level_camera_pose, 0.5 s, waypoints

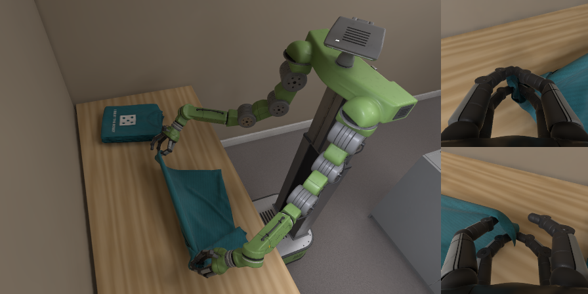R -223 1169 1001, -54 62 -57, -73 0 69, 47, tips 18 -32 147, 18 31 147, -18 8 144, -18 -9 145. L 4 1170 428, -78 62 5, 7 0 100, 0, tips 18 3 146, 18 -6 148, -18 -5 147, -18 11 148. Base. Camera 2100, 6 74 67, 100 -8 0
R444792500446562443427500569047t500500500i500500500m500500500r500500500 L501792357422562505507500600000t500500500i500500500m500500500r500500500 B500500500

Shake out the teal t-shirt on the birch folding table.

R432803496446561443428500569046t500501500m500490496r500511495 L489803352423564505506500600000t500475484i500540471m500536475r500460474
